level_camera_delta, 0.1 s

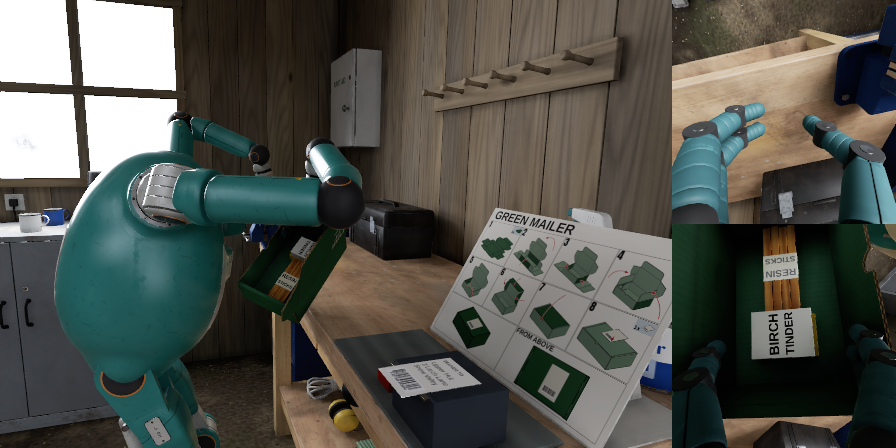R -68 220 1104, -14 97 21, -85 -23 48, 126, tips 0 -71 147, 12 74 146, -12 74 146. L -214 228 1533, 21 97 14, -8 -13 99, 39, tips 0 28 145, 12 -28 147, -12 -28 147. Base. Camera 375, 0 16 99, 100 -1 0

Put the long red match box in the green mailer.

R490490443504536510500t500491497i500507497m500507497 L500500500500500500501t500500500i500499500m500500500
